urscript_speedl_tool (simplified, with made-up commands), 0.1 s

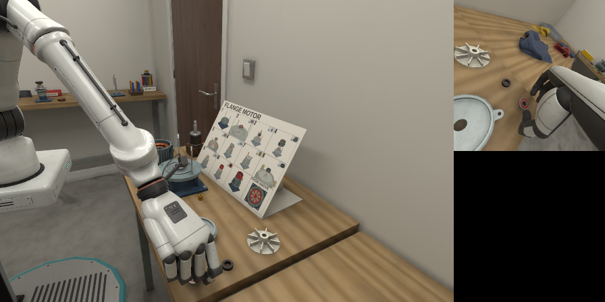R -65 485 419, 2 100 -1, 75 -2 -66, 27, tips 23 32 155, 24 100 157, 9 62 106, -14 57 94, -30 55 85. Base. Camera 512, 1 41 91, 100 -3 0

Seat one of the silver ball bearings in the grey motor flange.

speedl(in_tool([0.009, -0.002, 0.023, 0.02, 0.01, -0.01]), a=5)
rq_move(204)
set_thumb([0.000, 0.000, 0.000])
set_index([0.000, 0.000, 0.000])
set_middle([0.000, 0.000, 0.000])
set_ring([0.000, 0.000, 0.000])
set_little([0.000, 0.000, 0.000])
set_base([0.000, 0.000, 0.00])
